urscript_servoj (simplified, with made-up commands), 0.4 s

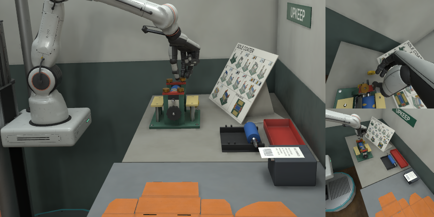R joints -5 10 103 23 59 -91, 602 165 170, 0 -1 -100, 52 85 0, 29, tips 26 43 176, 34 94 178, 9 94 178, -14 57 94, -30 56 84. Torso joints 441. Base. Camera 669 -1570 532, -9 96 -28, 100 8 -5
servoj([-0.0829, 0.1669, 1.7990, 0.4016, 1.0263, -1.5809])
rq_move(200)
set_thumb([0.026, 0.043, 0.176])
set_index([0.034, 0.094, 0.178])
set_middle([0.009, 0.094, 0.178])
set_ring([-0.014, 0.057, 0.094])
set_little([-0.030, 0.056, 0.084])
set_torso([0.441])
set_base([0.000, 0.000, 0.0000])

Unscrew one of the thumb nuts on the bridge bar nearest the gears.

servoj([-0.0289, 0.1753, 1.7900, 0.3957, 1.0693, -1.6380])
rq_move(188)
set_thumb([0.022, 0.037, 0.177])
set_index([0.034, 0.093, 0.178])
set_ring([-0.014, 0.058, 0.093])
set_little([-0.031, 0.056, 0.084])
